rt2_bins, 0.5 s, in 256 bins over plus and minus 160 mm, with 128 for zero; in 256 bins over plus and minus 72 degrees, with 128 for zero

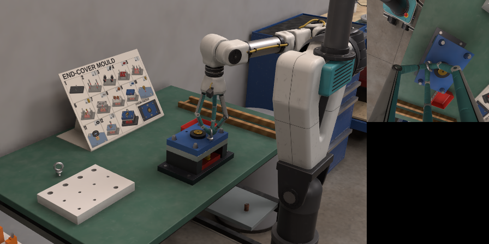R 433 -235 993, 0 -1 -100, 100 -6 0, 0, tips 0 -6 197, 4 2 197, -4 1 196. Base. Camera -413 1047 1735, 55 -73 -42, -79 -61 3

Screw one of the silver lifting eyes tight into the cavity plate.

0 128 128 128 128 128 27 242 128 128 128 128 128 128 128 128 128 128 128 128
